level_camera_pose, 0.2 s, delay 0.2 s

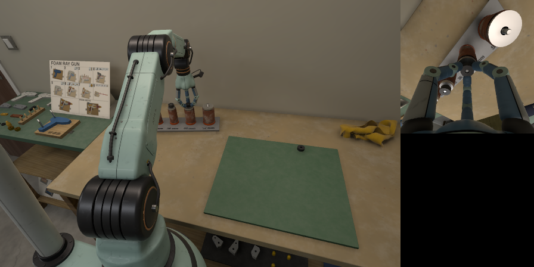R -106 541 920, 1 100 0, 10 0 -100, 22, tips 0 -18 146, 16 10 147, -17 10 147. Base. Camera 664, -6 62 78, 100 9 0
R473635480501600500510500400022t500500500i500500500m500500500 B500500500

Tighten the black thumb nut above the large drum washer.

R473635480501600500537500407037t500491500i509505500m493504499
